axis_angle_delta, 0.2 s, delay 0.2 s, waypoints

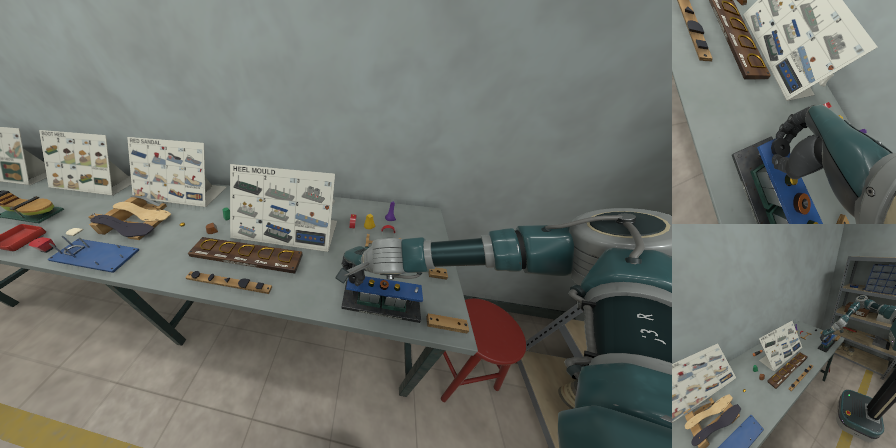R 531 -90 108, 0 0 -100, 92 38 0, 23, tips 14 28 124, 24 65 125, 6 67 125, -10 43 56, -22 42 51. Base. Camera 138 -10 667, 75 -5 -66, -7 -100 0

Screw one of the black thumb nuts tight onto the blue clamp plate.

position: 0.0 0.0 -0.2; rotation: 0.00 -0.01 -1.00 51.1; gripper: 0.9; thumb: 0.2 1.6 -0.4; index: -0.2 -0.8 -0.2; middle: 0.0 -0.8 -0.3; ring: 0.0 0.0 0.0; little: 0.0 0.0 0.0
base: 0.0 0.0 0.0
